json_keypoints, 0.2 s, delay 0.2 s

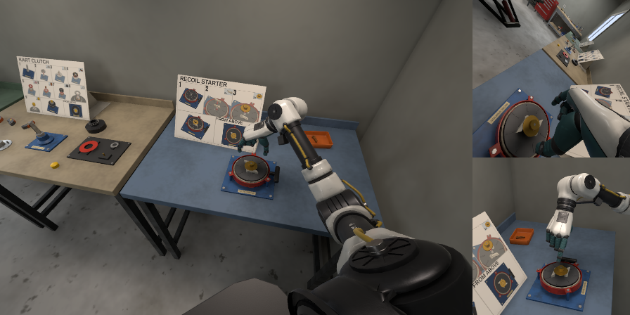R 518 -356 151, 9 -4 -99, 61 79 3, 55, tips 15 -1 124, 15 94 126, 6 43 73, -10 41 64, -22 39 58. Base. Camera 64 -43 690, 61 -33 -72, -47 -88 0
{"arm": {"points": [507.3, -350.9, 270.1, 495.3, -385.3, 149.7, 541.5, -326.0, 151.7], "thumb": [14.6, -1.2, 124.2], "index": [15.4, 94.3, 125.5], "middle": [6.4, 43.5, 73.3], "ring": [-10.0, 41.1, 64.1], "little": [-21.7, 39.5, 58.2]}, "base": [0.0, 0.0, 0.000]}

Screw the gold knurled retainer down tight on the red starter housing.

{"arm": {"points": [465.1, -336.9, 307.1, 493.4, -385.2, 194.5, 537.4, -325.2, 204.9], "thumb": [14.3, -1.7, 124.1], "index": [15.3, 94.2, 125.2], "middle": [6.4, 43.5, 73.8], "ring": [-9.9, 40.0, 65.7], "little": [-21.4, 39.6, 58.5]}}
